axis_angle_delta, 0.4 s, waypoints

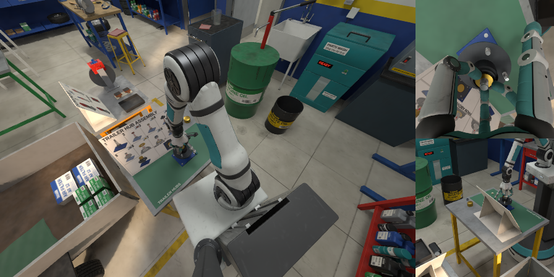R 465 61 115, 0 0 -100, -25 97 0, 28, tips 0 -23 132, 100 -32 140, 13 16 133, -13 17 133, -98 -32 141. Base. Camera 2 151 894, 47 -29 -84, -52 -85 0

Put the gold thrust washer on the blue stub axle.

position: 0.0 0.0 0.0; thumb: 0.0 -0.1 0.0; index: 0.0 0.0 0.0; middle: 0.1 0.0 0.0; ring: 0.0 0.1 0.0; little: 0.0 0.0 0.0
